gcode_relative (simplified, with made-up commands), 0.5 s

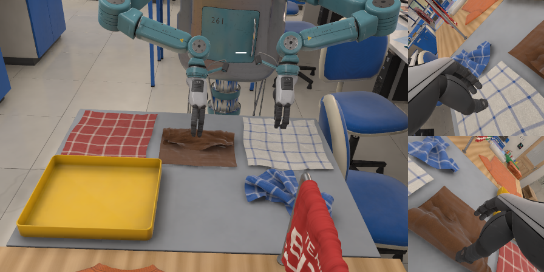R 489 -51 74, 0 -1 -100, 100 8 0, 83, tips 15 -2 124, 21 95 126, 4 96 125. L 465 184 100, -6 -1 -100, -99 -12 6, 23, tips 15 -28 124, 21 -66 125, 4 -66 125. Base. Camera 1446 62 685, -82 -8 -56, -13 99 5

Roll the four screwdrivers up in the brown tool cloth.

T1 G91 G1 X-4.9 Y7.1 Z-15.3 A0.1 B-1.4 C-0.1 S82.5
T2 G91 G1 X-19.5 Y20.7 Z-6.3 A0.5 B-3.1 C0.1 S23.1
